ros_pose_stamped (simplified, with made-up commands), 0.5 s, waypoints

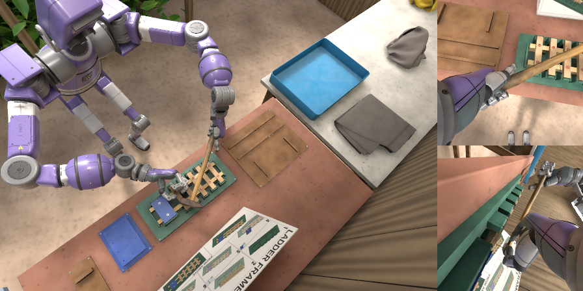R 711 -109 874, 96 -23 -16, 23 97 -1, 7, tips 18 31 106, 18 63 108, 7 43 74, -10 40 66. L 605 131 849, -45 -53 -72, -72 -27 65, 0, tips 65 -96 78, 22 -38 63, 6 -41 52, -12 -40 47. Base. Camera 903 -226 1770, -23 37 -90, 75 65 8
right_pose: {position: {x: 0.7110, y: -0.1088, z: 0.8740}, orientation: {x: 0.087, y: 0.758, z: -0.078, w: 0.642}}
right_gripper: {position: 0.0069}
right_thumb: {thumb_x: 0.0176, thumb_y: 0.0310, thumb_z: 0.1064}
right_index: {index_x: 0.0183, index_y: 0.0626, index_z: 0.1083}
right_middle: {middle_x: 0.0065, middle_y: 0.0433, middle_z: 0.0736}
right_ring: {ring_x: -0.0100, ring_y: 0.0404, ring_z: 0.0659}
left_pose: {position: {x: 0.6048, y: 0.1307, z: 0.8494}, orientation: {x: 0.793, y: -0.478, z: -0.058, w: 0.372}}
left_gripper: {position: 0.0000}
left_thumb: {thumb_x: 0.0649, thumb_y: -0.0964, thumb_z: 0.0784}
left_index: {index_x: 0.0223, index_y: -0.0384, index_z: 0.0629}
left_middle: {middle_x: 0.0056, middle_y: -0.0412, middle_z: 0.0524}
left_ring: {ring_x: -0.0121, ring_y: -0.0404, ring_z: 0.0469}
base: {forward: 0.0000, left: 0.0000, turn_left: 0.000}

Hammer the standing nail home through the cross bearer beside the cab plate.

right_pose: {position: {x: 0.7477, y: -0.1629, z: 0.9091}, orientation: {x: 0.050, y: 0.770, z: -0.121, w: 0.625}}
right_gripper: {position: 0.0074}
right_thumb: {thumb_x: 0.0176, thumb_y: 0.0309, thumb_z: 0.1064}
right_middle: {middle_x: 0.0065, middle_y: 0.0433, middle_z: 0.0746}
right_ring: {ring_x: -0.0101, ring_y: 0.0404, ring_z: 0.0654}
left_pose: {position: {x: 0.6048, y: 0.1312, z: 0.8497}, orientation: {x: 0.792, y: -0.480, z: -0.054, w: 0.373}}
left_thumb: {thumb_x: 0.0645, thumb_y: -0.0959, thumb_z: 0.0795}
left_index: {index_x: 0.0224, index_y: -0.0393, index_z: 0.0585}
left_middle: {middle_x: 0.0051, middle_y: -0.0447, middle_z: 0.0522}
left_ring: {ring_x: -0.0122, ring_y: -0.0421, ring_z: 0.0463}
base: {forward: -0.0001, left: 0.0001, turn_left: 0.000}
